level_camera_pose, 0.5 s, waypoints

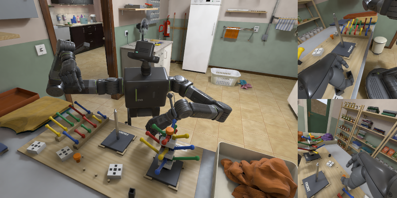R -303 331 661, 37 91 -21, 11 -27 -96, 21, tips 15 21 124, 15 72 126, 6 44 75, -10 40 66, -22 39 60. L 35 579 672, -14 90 40, 94 0 34, 21, tips 15 -22 124, 15 -72 125, 6 -43 74, -10 -40 66, -22 -39 60. Base. Camera 644, 1 50 86, 100 -2 0
R424583415537591479511473404021t500500500i500500500m500500500r500500500l500500500 L509645418486590540594500534021t500500500i500500500m500500500r500500500l500500500 B500500500

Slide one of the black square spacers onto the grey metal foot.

Rt499500500r500500499l501500499 L509648417485591540594500535014t500495500i500505500r500500499
